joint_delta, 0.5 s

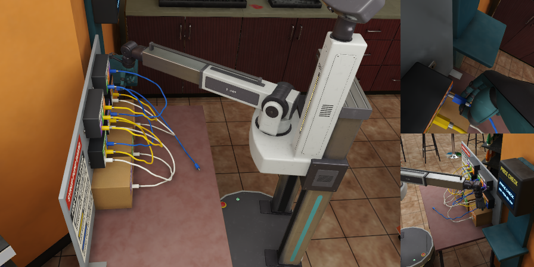R joints 26 90 294 0 -79 66, 797 -331 979, 16 53 -83, 7 -85 -53, 10, tips 16 33 121, 24 60 122, 7 58 123, -8 28 64, -17 31 56. Torso joints 707. Base. Camera 389 1241 2095, -1 -75 -66, -100 -4 6

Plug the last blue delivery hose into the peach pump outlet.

R497500504499505503490t502517493i498491497m499491496r500500499l500500501 B500500500
